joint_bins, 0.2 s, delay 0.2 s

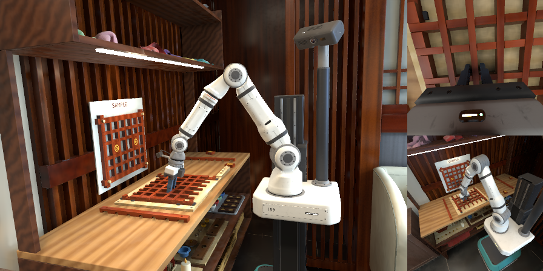R joints 71 25 119 -10 22 24, 207 -485 14, 2 -25 -97, -100 -5 0, 23. Torso joints 401. Base. Camera 1335 142 455, -92 -37 -15, -37 93 -5

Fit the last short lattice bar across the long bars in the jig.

128 122 127 130 135 126 50 128 128 128 128
